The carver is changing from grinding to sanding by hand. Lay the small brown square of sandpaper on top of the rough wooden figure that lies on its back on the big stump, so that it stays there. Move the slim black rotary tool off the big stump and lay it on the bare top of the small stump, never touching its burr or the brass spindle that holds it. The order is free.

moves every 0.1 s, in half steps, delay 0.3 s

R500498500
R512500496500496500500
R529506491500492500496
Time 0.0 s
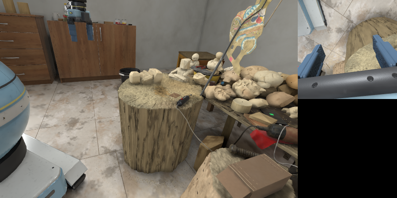C527 R414524449500600500539500592094e395362412

R553514485500486500500
R576520478500478500497
R593524471500472500500
R600524470500470500496
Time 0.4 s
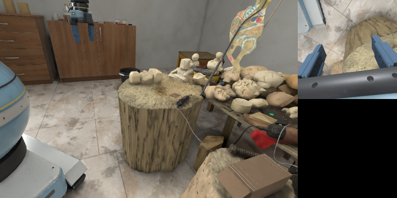C527 R418525447500600500535500594090e397362412

R602526471500470500500
R602526471500470500497
R602526471500472500500
R601526469500472500497
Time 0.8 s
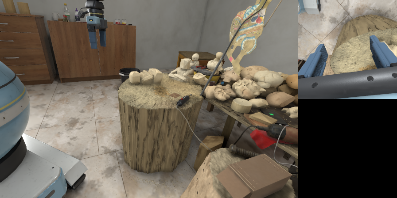C527 R438530442500600500516500599083e413368408

R601526469502470499500
R602526471502470499497
R602526471499470498500
R602526471499470498496e571548449
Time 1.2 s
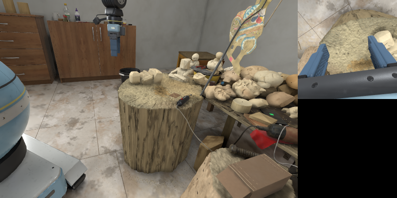C527 R461537435499600500494500600077e431376400

R601526469500470500500e570550443
R603526468500472500497e563552444
R601526472502472499500
R602526471502470499497
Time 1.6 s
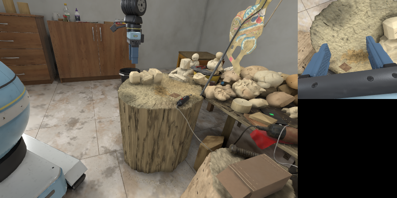C527 R483543429500600500471500596070e447385389

R601526469499470498500
R601524472499470498497
R601524472502470499500
R601526469502472499497
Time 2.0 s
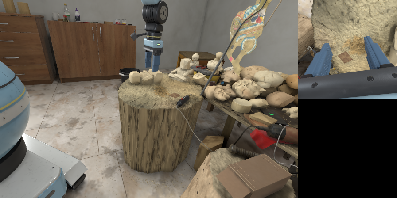C527 R505549422499600500451500587064e460397377

R602528471500472500500
R601532472499470498500
R586544475501474497500
R565562482502480499500
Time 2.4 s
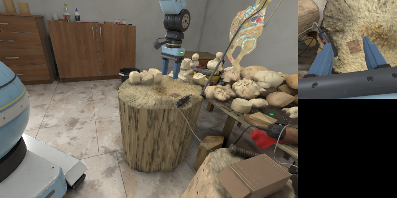C527 R527555416499600500433500574058e470412367

R537566489500488500500
R516554496499496498497
R503528501501500497497
R498510501
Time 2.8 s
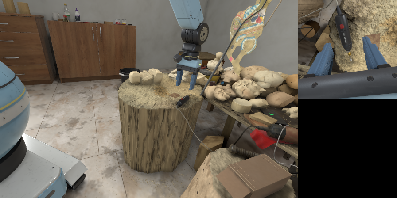C527 R544567411499600500421499561058e477432362

hold
hold
hold
hold
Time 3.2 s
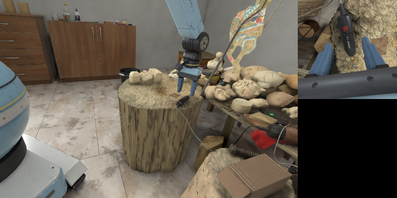C527 R545573411500600501420500561055e478439362

hold
hold
R498496501
R498494501
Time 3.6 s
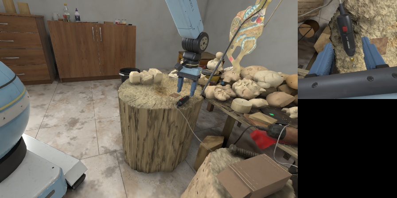C527 R545573411500600501421500561055e478439362

hold
hold
R500500500500500500495
R497510499
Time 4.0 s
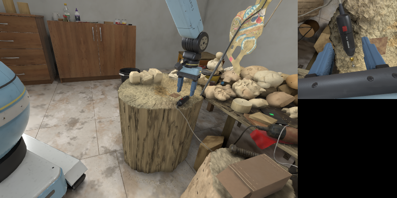C527 R545572411500600501421500561055e478439362

R497524499500498500495
R497534499
R497540499
R497534499
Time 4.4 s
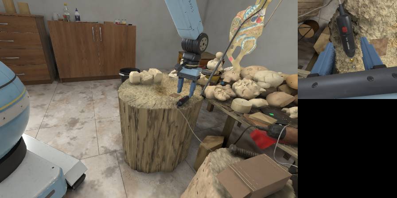C527 R545574411500600501420500561048e478440362

R498528501
R501512502499500498500
hold
hold
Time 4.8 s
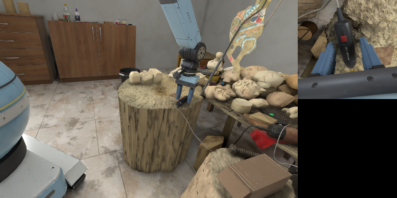C527 R544583410500600500420499560048e478447363

R499496498500500500460
R500498500500500500460
R500498500500500500460
R498496501500500500460
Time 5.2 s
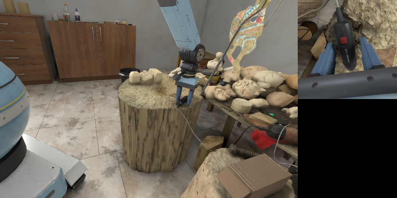C527 R544584410500600500420500560048e478448364

R498496501500500500464
hold
R500496500
hold
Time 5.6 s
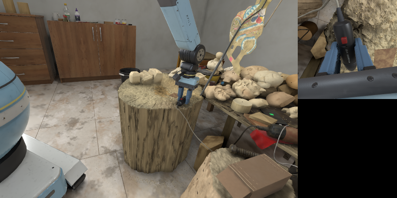C527 R544584410500600500420500560030e478448364

hold
hold
R499476498
R500456491500502500500
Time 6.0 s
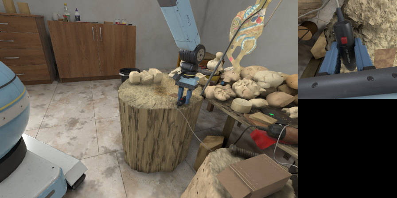C527 R545584410500600500420500560030e478448364

R503446467500510500500e501454468
R502452440500518500500
R506474413500524500500
R506498400500528500500
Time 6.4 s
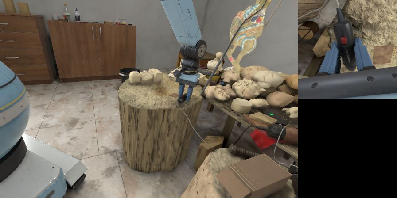C527 R545579409500600500421500561030e478444363

R506514391500532500500
R506518391500532500500
R506524395500532500500
R504530396498530501500
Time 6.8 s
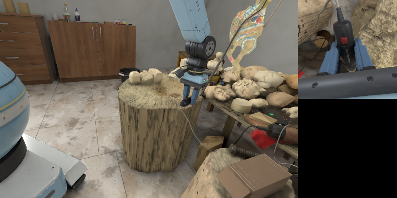C527 R546576390500600500434500575030e479437352

R505534398498530501500
R508538399500532500500
R512542403500532500500
R521542410500530500500
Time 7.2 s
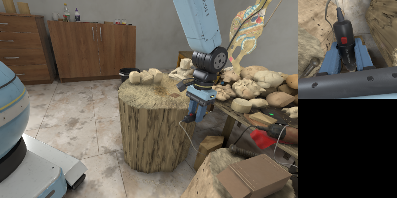C527 R547582367500600500453500588030e480438341

R532538427499520498500
R543536444499510498500
R552534461
R557530470
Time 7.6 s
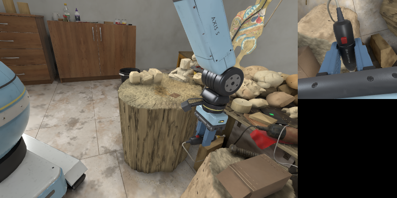C527 R551592347499600500474500597030e480447330

R551524480
R538518487
R520506496
R506498499
